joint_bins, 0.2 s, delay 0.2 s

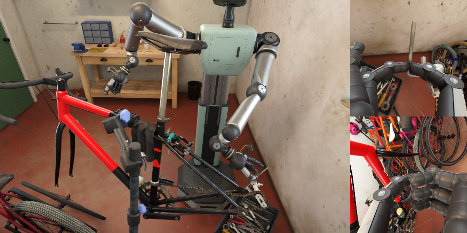R joints 131 32 99 133 72 -39 -64, 272 -681 1190, 53 -57 -63, -73 8 -68, 0, tips 0 0 145, 23 11 108, 0 11 108, -23 11 108. L joints 58 -13 -72 28 -44 -97 -98, 676 104 990, 39 79 -48, 92 -31 24, 0, tips 0 9 128, 23 -77 145, 0 -7 131, -23 -78 145. Torso joints 910. Camera 1336 -249 1744, -83 -3 -55, -4 100 1

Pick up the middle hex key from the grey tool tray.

128 128 128 128 128 128 129 0 128 128 128 128 128 128 128 128 128 128 128 128 128 126 126 125 131 130 126 1 128 128 128 128 128 128 128 128 128 128 128 128 128
